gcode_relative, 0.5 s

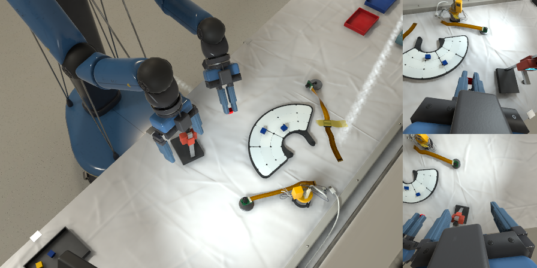R 630 -184 195, 26 0 -97, 0 -100 0, 94. L 609 25 94, 61 -36 -71, -51 -86 0, 14. Camera 1048 -535 1099, -38 37 -85, 75 66 -4

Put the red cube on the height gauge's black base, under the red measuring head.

T1 G91 G1 X0.0 Y-0.1 Z0.0
T2 G91 G1 X-76.3 Y-81.3 Z-11.1 A-0.1 B-0.3 C0.9 S0.4
